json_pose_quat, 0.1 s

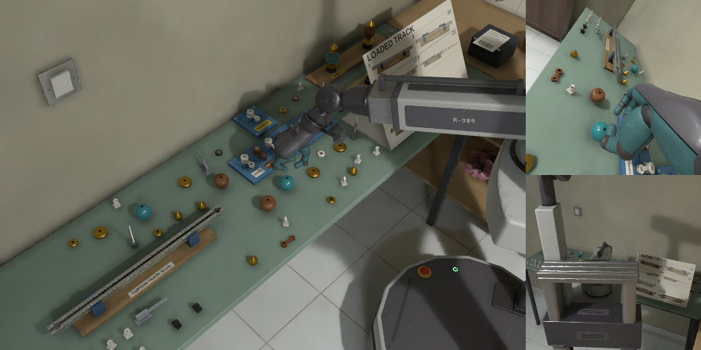R 623 89 88, -1 -1 -100, 73 68 -2, 5, tips 18 31 104, 18 65 104, 6 37 87, -8 32 78, -18 32 71. Base. Camera 292 1058 1203, 26 -62 -74, -92 -39 0
{"arm": {"position": [0.623, 0.089, 0.088], "rotation": [0.001, -0.400, -0.916, 0.008], "gripper": 0.005, "thumb": [0.018, 0.031, 0.104], "index": [0.018, 0.065, 0.104], "middle": [0.006, 0.037, 0.087], "ring": [-0.008, 0.032, 0.078], "little": [-0.018, 0.032, 0.071]}, "base": [0.000, 0.000, 0.000]}

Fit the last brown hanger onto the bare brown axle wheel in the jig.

{"arm": {"position": [0.617, 0.115, 0.088], "rotation": [0.006, -0.269, -0.963, 0.003], "gripper": 0.006, "ring": [-0.008, 0.032, 0.077]}}
